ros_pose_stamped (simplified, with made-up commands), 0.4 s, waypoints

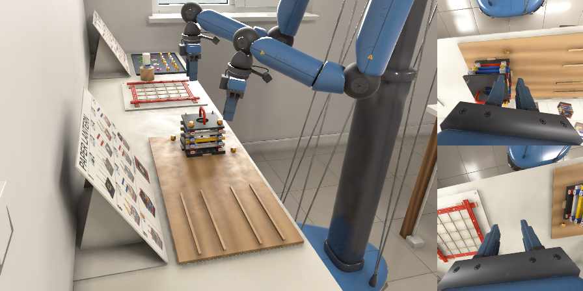R 450 -342 169, 1 0 -100, 0 100 0, 45. L 406 -1 153, 17 -5 -98, 26 97 0, 27. Base. Camera 721 1027 611, -24 -85 -47, -97 25 3
right_pose: {position: {x: 0.4505, y: -0.3424, z: 0.1693}, orientation: {x: -0.001, y: 1.000, z: 0.002, w: 0.003}}
right_gripper: {position: 0.0451}
left_pose: {position: {x: 0.4059, y: -0.0006, z: 0.1533}, orientation: {x: 0.128, y: 0.988, z: -0.013, w: 0.090}}
left_gripper: {position: 0.0267}
base: {forward: 0.0000, left: 0.0000, turn_left: 0.000}

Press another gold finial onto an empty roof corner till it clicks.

right_pose: {position: {x: 0.4512, y: -0.3426, z: 0.1689}, orientation: {x: -0.001, y: 1.000, z: 0.002, w: 0.003}}
left_pose: {position: {x: 0.3770, y: -0.0138, z: 0.0873}, orientation: {x: 0.127, y: 0.984, z: -0.018, w: 0.123}}
base: {forward: 0.0002, left: -0.0002, turn_left: 0.000}
